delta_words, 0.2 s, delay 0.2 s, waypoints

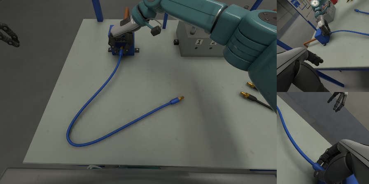R -70 365 414, -12 99 -3, -99 -12 1, 11, tips 16 34 124, 23 61 126, 6 60 124. L -413 255 291, 0 100 0, -78 0 -63, 96, tips 15 12 123, 21 -104 125, 4 -107 125. Base. Head 1 59. Camera 420, 0 86 52, 100 0 0

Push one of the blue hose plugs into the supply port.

R right 1 away 9 tipaway 0 close 11t503539479i496477490m499481490 L down 1 tipnear 1t500500500i500498499m500500500 B500500500 E500500
